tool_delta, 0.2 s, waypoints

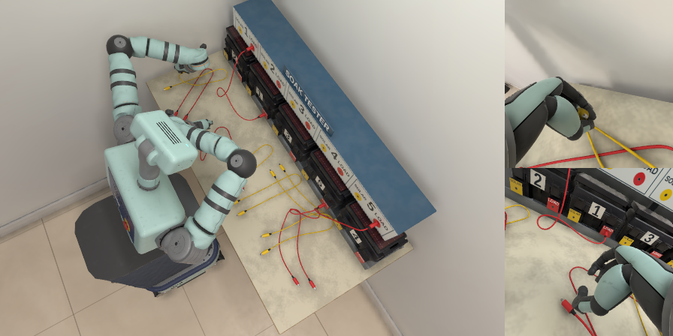R -178 1159 645, -11 94 32, 94 0 33, 13, tips 15 21 91, 15 57 92, 5 37 61. L -272 1210 958, 6 96 29, 99 -3 -10, 0, tips 10 -40 90, 19 -29 84, 6 -39 51. Base. Camera 1265, 2 93 38, 100 -2 0

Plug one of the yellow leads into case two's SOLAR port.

R512500467500500500501t500500500i500500500m500500500 L491492513507514492500t509482484i502506494m500501502 B500500500
